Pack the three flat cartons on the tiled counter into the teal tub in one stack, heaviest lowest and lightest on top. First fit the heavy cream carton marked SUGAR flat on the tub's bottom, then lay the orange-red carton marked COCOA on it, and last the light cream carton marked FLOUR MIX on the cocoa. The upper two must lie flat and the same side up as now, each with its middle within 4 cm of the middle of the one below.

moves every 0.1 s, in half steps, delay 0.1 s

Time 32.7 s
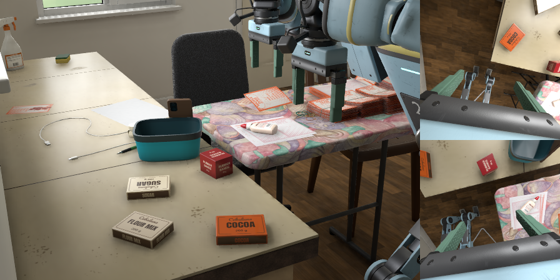C522 R534585579500600501459500591110e568566638 L549581479501600500458500591110e590538415

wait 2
R496500502500502500500
R492502503497504500500
R489504506496506502500
R484506510496508502500
R478508510493510502500
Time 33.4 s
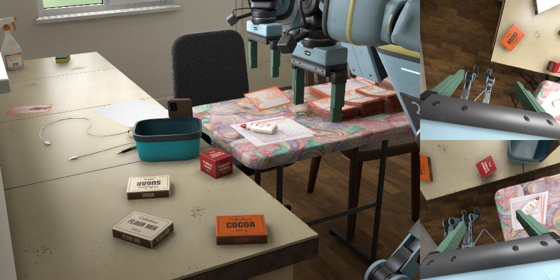C522 R531586580500600498463502593110e569568639 L549581479501600500458500591110e590538415

R474512512493512502500e503526500 Le501500498
R470514514493514502500e500530497
R467516514490516502500e501534498
R463522513490516502500e500538497
R460526513490516499500e495538493
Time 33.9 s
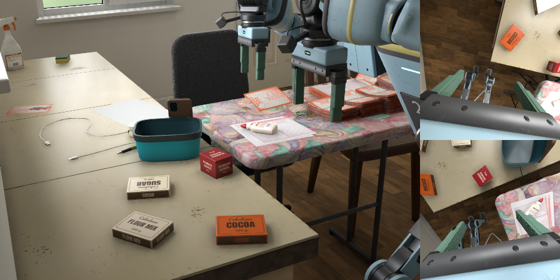C522 R523591584498599490476509597110e569576638 L550581479501600500458500591110e590538415

R455526509489516501500e494540489
R455534506490516502500e490542487
R452538501492516501500e484544481
R451538495493514499500e478544476
R449538488493512499500e475544471
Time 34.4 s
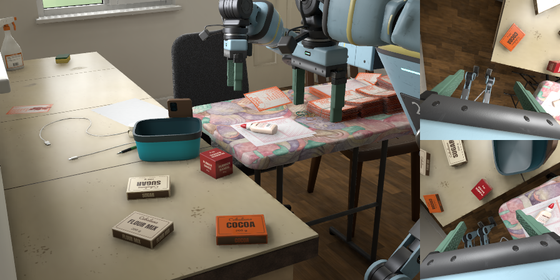C522 R510600586496598482491518598110e565587634 L549581479500600500458500591110e590538415

R449542480493510499500e471540467
R447540473496508499500e468534464
R446538467497506500500e463530460
R447532460499504502500e461526456
R450530454502504501500
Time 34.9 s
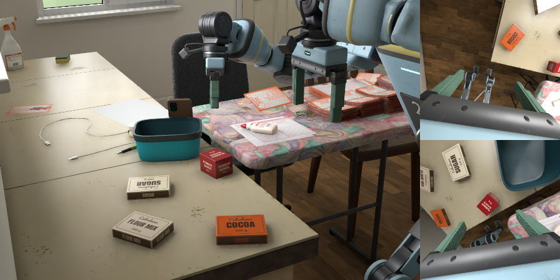C522 R496611578496598478498522598110e555597623 L549581479501600500458500591110e590538415

R452524451505502504500
R454518450506500505500
R454512450507498504500e458500451
R457508449509498505500e460492455
R461502450509498508500e464490456
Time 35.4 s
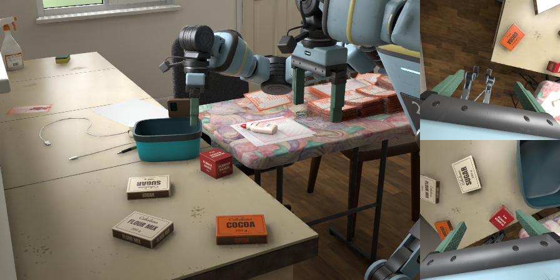C522 R483616564493599485497515599110e544598610 L549581479501600500458500591110e590538415

R464498453509496508500e467488458
R467494458509496508500e470484461
R470492464509498508500e473484464
R475488468509498508500e478484468
R478490473509498508500e481484473
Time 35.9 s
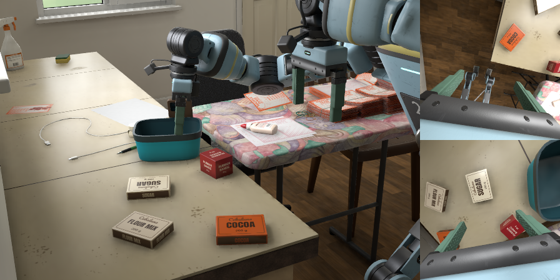C522 R474614553487599494494505600110e536594599 L549581479501600500458500591110e590538415

R483490477508498507500e484486478
R487492484505498504500e489490482
R491494489503500503500e494492489
R494496495
hold
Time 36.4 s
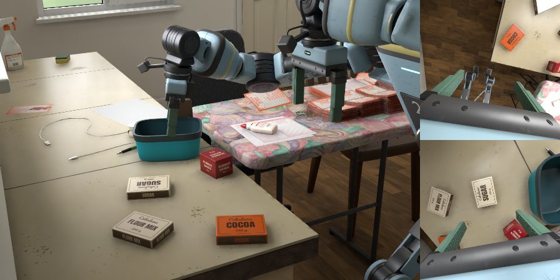C522 R471613549484599498493501600110e533591595 L549581479501600500458500591110e590538415

hold
R500502500
R491518495e499496502
R479536490500498503500e497498497
R468552485e498506487
R462566480499500504500
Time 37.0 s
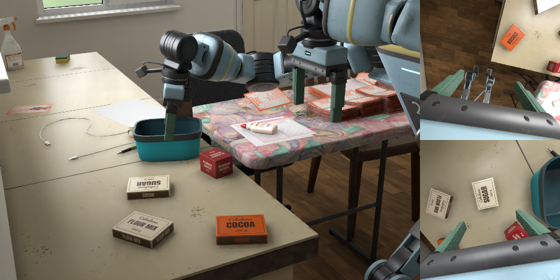C522 R467618548483598498492500600110e532591593 L549581479501600500458500591110e590538415

R457568479
R459566480500500506500
R468554483
R473546485
R479532490
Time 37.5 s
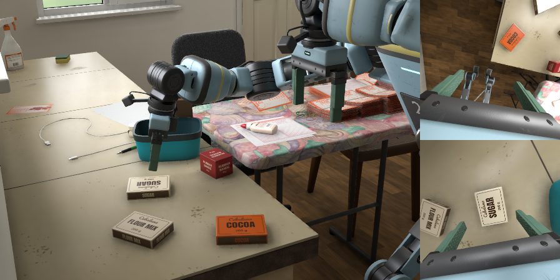C522 R458634543480598499493500600110e532595586 L549581479501600500458500591110e590538415

R487520494
R494510498
hold
R500500500
hold
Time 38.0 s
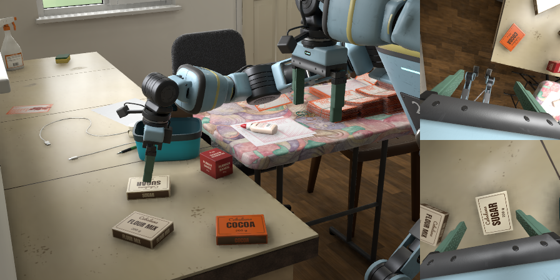C522 R455639542480598499493500600110e531596583 L549581479501600500458500591110e590538415

R499502502
R497518510500502500500
R494538516
R497552513
R498552506
R500544503
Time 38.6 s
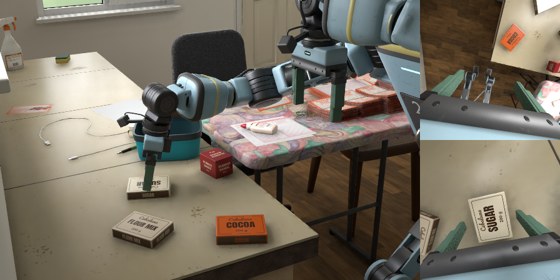C522 R454649545480598499494500600110e532600583 L549581479501600500458500591110e590538415

R500530500
R500514500
R501504498
hold
R500500500
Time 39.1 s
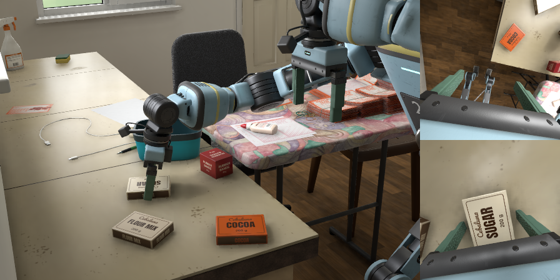C522 R454653545479598499493500600110e533601582 L549581479501600500458500591110e590538415

R500500500500502500495
hold
R500500500500500500495
hold
R500500500500500500495
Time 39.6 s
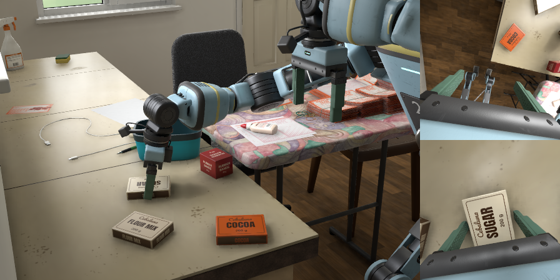C522 R454653545479598499494500600100e533601582 L549581479501600500458500591110e590538415

hold
R500500500500500500495
hold
R500500500500500500495
hold
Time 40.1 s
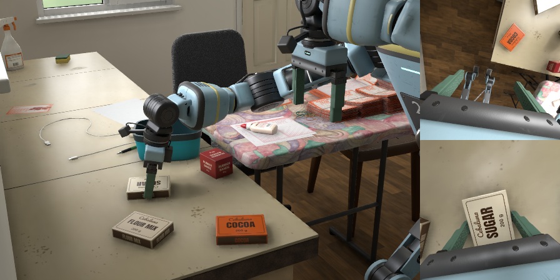C522 R454653545479598499494500600085e533601582 L549581479501600500458500591110e590538415

R499496502500500500495
R500482506
R501460514
R503440524500510500500
R505428531500524500500e495470530
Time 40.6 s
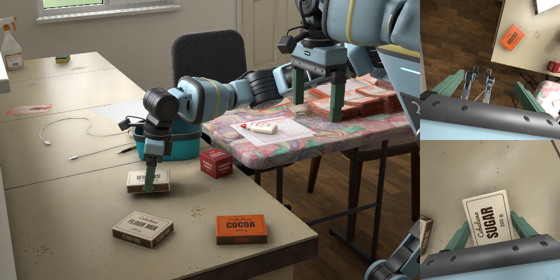C522 R454648547479598499495500600084e533600584 L549581479501600500458500591110e590538415

R505430534500538500500
R506438536500548500500
R504444538498554499500
R504450541498554499500
R506454548500554500500
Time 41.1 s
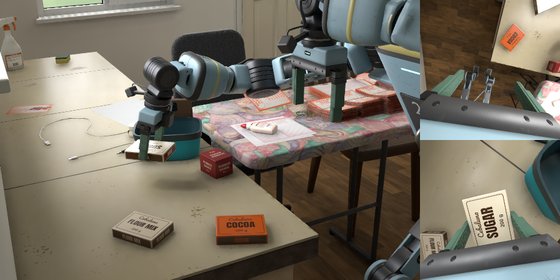C522 R456629558481598508541500591084e532593590 L549581479501600500458500591110e590538415

R508458552500554500500
R508466555500554500500
R510474559500554500500
R510484562500554500500
R510490564500554500500
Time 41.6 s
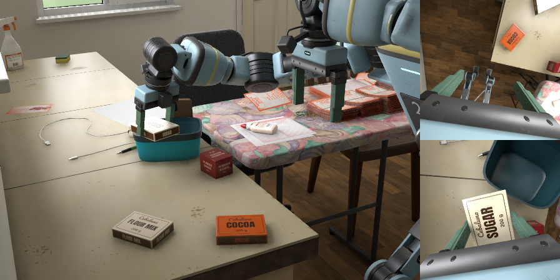C522 R459621573488598517581500558084e532590594 L549581479501600500458500591110e590538415

R510496564500552500500
R510498564500552500500
R512502566500552500500e509492523
R510506564500546500500
R510510562500532500500
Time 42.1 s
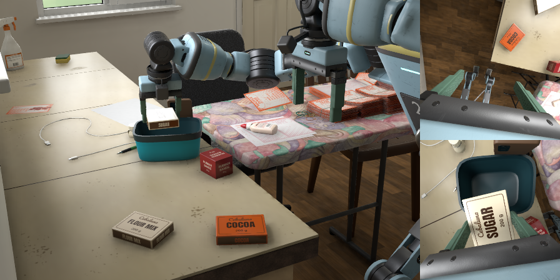C522 R462621591497598521599500513084e535589600 L549581479501600500458500591110e590538415

R508512555500518500500
R506510542
R503508527500502500500
R502504513
hold
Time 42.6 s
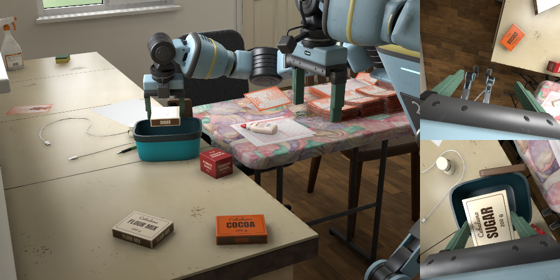C522 R464624601499598521600500505084e537589604 L549581479501600500458500591110e590538415

hold
hold
R505516512
R509536526
R509554529
R509566521
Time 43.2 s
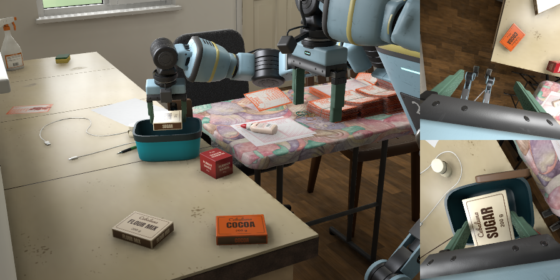C522 R465631605499598521600500505084e540592607 L549581479501600500458500591110e590538415

R505572510
R502570504
R500562500
R501550498
R501536498
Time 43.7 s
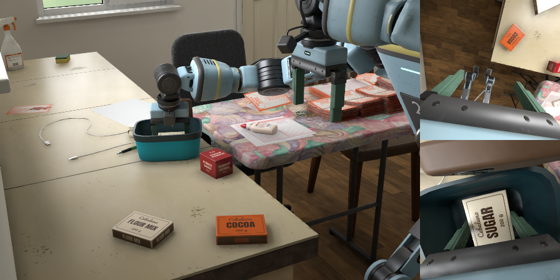C522 R466649607499598521600500505084e542599607 L549581479501600500458500591110e590538415

R500522500
R500510500
hold
hold
R500500500
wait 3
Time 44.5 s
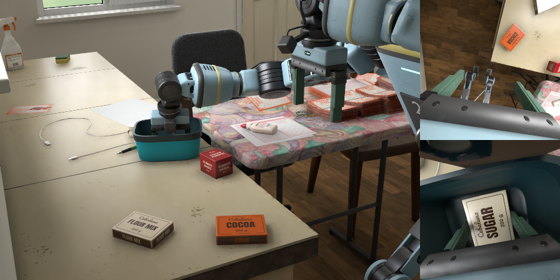C522 R466652607499598521600500505084e542600606 L549581479501600500458500591110e590538415

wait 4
R500498500500500500526 L503500497
R500500500 L513500482
R500498500 L526500464
R500484500 L536500446
R498466499 L545500433
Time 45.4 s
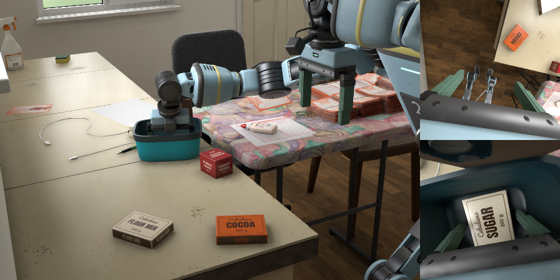C522 R466650607499598521600500505110e542599606 L554581471500600500458500591110e594538407

R500444500 L551498425
R501426498 L554498422e559506429
R504410493 L551500425e562504434
R510406479500498500500 L547500430e560506443
R522428447500490500500 L540500442
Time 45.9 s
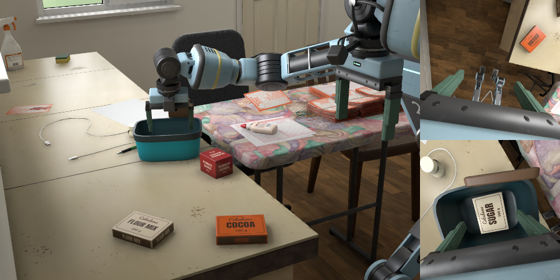C522 R466632605499598521600500505110e541594608 L567581453500600500458500591110e606540392

R534460418500480500500e504490511 L532500454
R540484408498470499500e506480521 L522500469
R540496411498464499500e503476518 L515498479
R537504411498462499500e499484507 L506498490
R536504412498462499500e494494495
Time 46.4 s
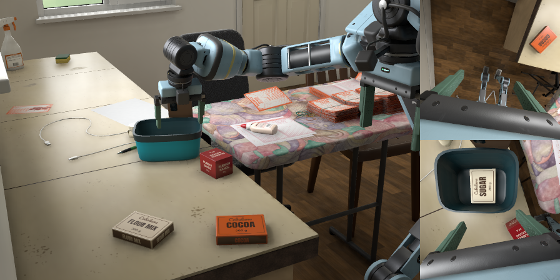C522 R476624581493598520594500533110e542589612 L574581443500600500458500591110e617542383

R536504412498462499500e492502488 L500502500
R536504412500462500500e489498485
R536502412500462500500e486494483
R535502414498462499500e484504473
R535504414498462499500e482502469
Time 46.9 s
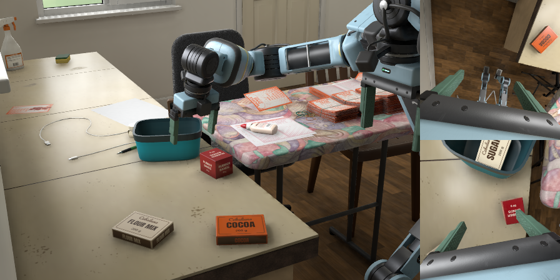C522 R485624557486598516576500565110e539589607 L574581443500600500458500591110e617542383

R538504414500462500500e479494466
R538500414500464500500e479498463
R536502412498462499500e478498458
R535502414500462500500e478492458
R536502412500462500500e480498453
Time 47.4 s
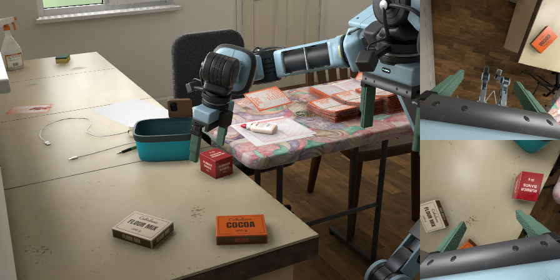C522 R495625533482598510548500588110e533588597 L574581443500600500458500591110e617542383

R538504414500464500500e482508447
R535506414500464500500e485510444
R533510415498462499500
R535516414498464499500
R538526414500468500500
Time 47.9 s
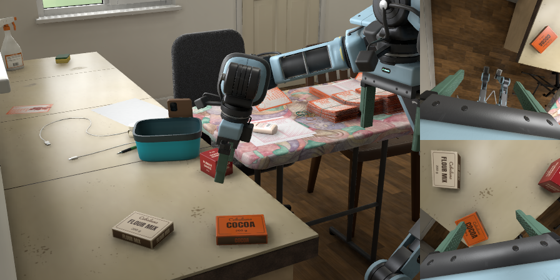C522 R504628509480598503515500599110e529590581 L574581443500600500458500591110e617542383

R536534415500472500500
R529540430499482502500
R523542449499490502500e503516460
R516536466
R508526478
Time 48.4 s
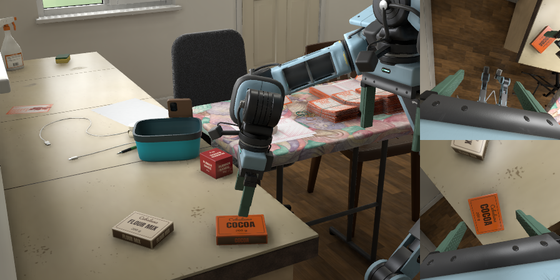C522 R511638491479598500499500600110e529596567 L574581443500600500458500591110e617542383

R502514491
R501504498
hold
hold
R496520499
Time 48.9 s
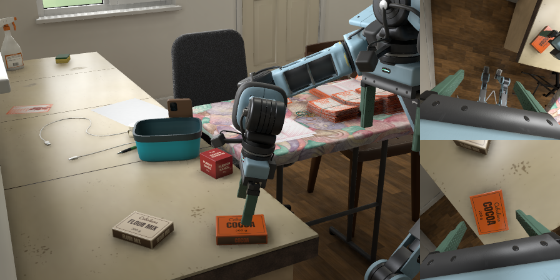C522 R512640490479598500500500600110e529597566 L574581443500600500458500591110e617542383

R493540499498502499500
R493548499
R494544498500502500500
R496536499
R496526499
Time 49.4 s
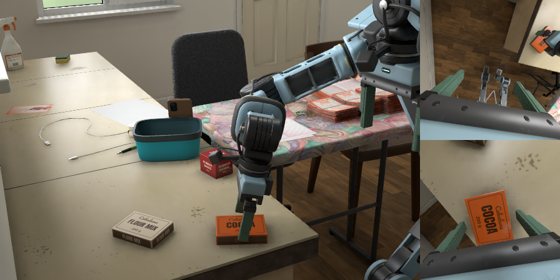C522 R510650490479598500501500600110e531601566 L574581443500600500458500591110e617542383

R497514500
hold
hold
R500500500500500500495
hold
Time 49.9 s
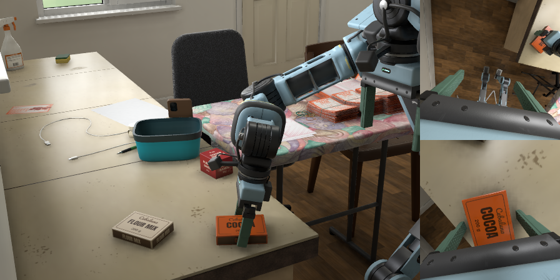C522 R510653490479598500501500600108e532602566 L574581443500600500458500591110e617542383

R500500500500500500495
hold
R500498500500500500495
hold
R500500500500500500495
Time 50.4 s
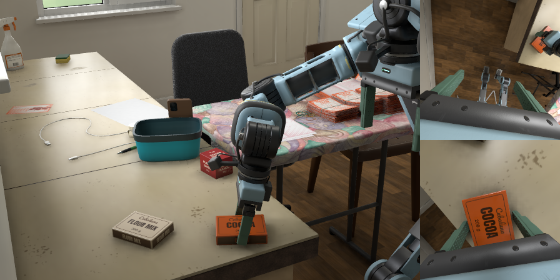C522 R510653490479598500501500600095e532602566 L574581443500600500458500591110e617542383

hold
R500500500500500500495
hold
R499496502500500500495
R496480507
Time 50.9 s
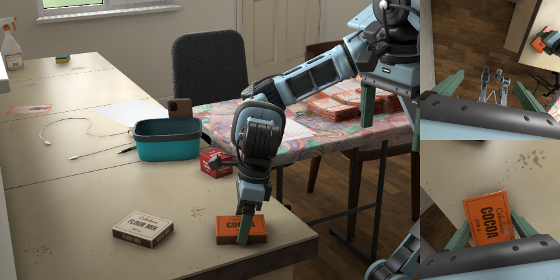C522 R510653490479598500501500600084e532602566 L574581443500600500458500591110e617542383

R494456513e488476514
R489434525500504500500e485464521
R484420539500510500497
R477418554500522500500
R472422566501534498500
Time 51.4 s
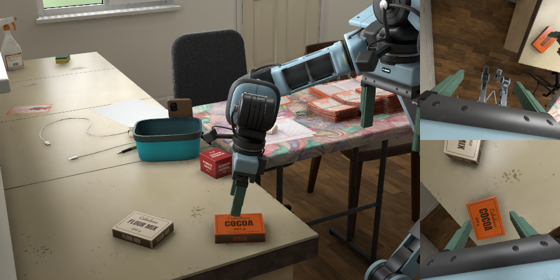C522 R506635499479598501510501600081e528594573 L574581443500600500458500591110e617542383

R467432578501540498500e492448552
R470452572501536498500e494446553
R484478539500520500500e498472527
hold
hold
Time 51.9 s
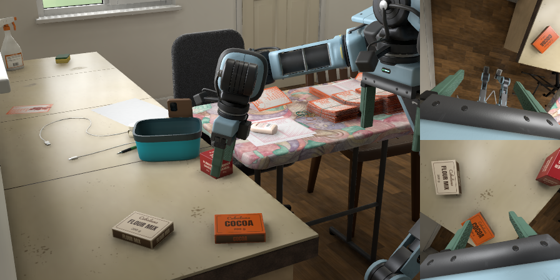C522 R501624512480598506533501594081e527585582 L574581443500600500458500591110e617542382

R506512487500494500529
R511524472500488500500
R514532462500482500500
R517534456500476500500
R517536456500474500500
